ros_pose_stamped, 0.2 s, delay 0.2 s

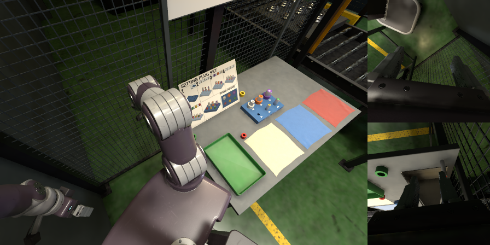R 376 -462 131, -17 -48 -86, 94 -33 0, 40. L 332 96 261, 1 0 -100, 96 26 1, 94. Base. Head -57 57. Camera -19 -60 906, 29 -45 -84, -84 -54 0
right_pose: {position: {x: 0.3758, y: -0.4621, z: 0.1315}, orientation: {x: 0.786, y: 0.559, z: -0.215, w: 0.154}}
right_gripper: {position: 0.0404}
left_pose: {position: {x: 0.3321, y: 0.0959, z: 0.2613}, orientation: {x: 0.606, y: 0.795, z: 0.003, w: 0.003}}
left_gripper: {position: 0.0940}
base: {forward: 0.0000, left: 0.0000, turn_left: 0.000}
head: {pan: -1.001, tilt: 1.000}

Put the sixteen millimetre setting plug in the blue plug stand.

right_pose: {position: {x: 0.3958, y: -0.5244, z: 0.1119}, orientation: {x: 0.772, y: 0.574, z: -0.219, w: 0.167}}
left_pose: {position: {x: 0.3314, y: 0.0960, z: 0.2614}, orientation: {x: 0.606, y: 0.795, z: 0.003, w: 0.004}}
